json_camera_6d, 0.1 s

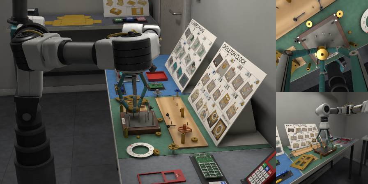R -18 60 1461, 1 92 38, -80 24 -56, 36, tips 0 -23 199, 22 13 199, -21 13 199. Camera 683, -1 -92 -38
{"arm": {"position": [-0.018, 0.060, 1.461], "rotation": [0.604, 0.300, -0.738, -0.797, 0.238, -0.555], "gripper": 0.036, "thumb": [0.000, -0.023, 0.199], "index": [0.022, 0.013, 0.199], "middle": [-0.021, 0.013, 0.199]}}

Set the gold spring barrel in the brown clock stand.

{"arm": {"position": [-0.017, 0.063, 1.461], "rotation": [0.604, 0.300, -0.738, -0.797, 0.238, -0.556], "gripper": 0.021, "thumb": [0.000, -0.009, 0.195], "index": [0.001, 0.000, 0.191], "middle": [0.000, 0.001, 0.191]}}
